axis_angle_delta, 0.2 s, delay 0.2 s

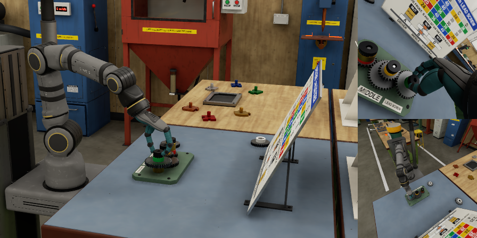R 422 -136 75, -1 1 -100, 99 -14 -1, 22, tips 13 24 103, 20 58 105, 6 60 104. Base. Camera 818 -1370 558, -25 92 -29, 96 27 1

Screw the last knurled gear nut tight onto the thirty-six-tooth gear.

position: 0.2 -0.1 -0.2; rotation: -0.01 -0.01 -1.00 59.6; gripper: 0.7; thumb: 0.2 2.1 -0.8; index: -0.2 -1.1 -0.3; middle: -0.1 -1.2 -0.4
base: 0.0 0.0 0.0
